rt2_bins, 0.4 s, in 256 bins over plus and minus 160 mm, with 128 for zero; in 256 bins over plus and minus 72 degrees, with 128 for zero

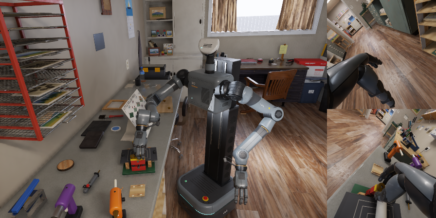R 629 65 866, 0 -1 -100, 72 69 0, 31, tips 17 23 124, 26 71 124, 6 71 125, -13 40 67. L 241 434 634, 0 0 -100, -71 -70 0, 96, tips 17 13 122, 29 -106 123, 6 -107 125, -18 -107 121. Base. Camera 1056 926 1568, -51 -76 -41, -82 57 -4

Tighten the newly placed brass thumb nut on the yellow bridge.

0 128 127 128 128 128 186 171 128 128 128 128 128 128 128 128 128 128 128 128 128 128 128 128 128 128 0 128 128 128 128 128 128 128 128 128 128 128 128 128 128 128
